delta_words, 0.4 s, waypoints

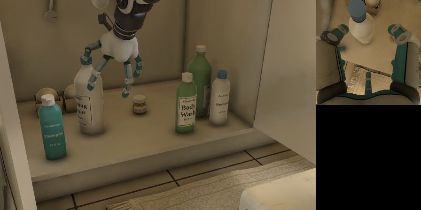R -133 315 884, -32 87 38, 90 40 -15, 144, tips 0 -80 147, 76 -25 147, 47 64 147, -47 65 147, -76 -25 147. Camera 657, 0 42 91, 100 -1 0

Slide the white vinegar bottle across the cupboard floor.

R left 42 down 33 away 16 tipnear 4 ccw 3 tipright 3t500501500i500500500m500500500r500500500l500500500
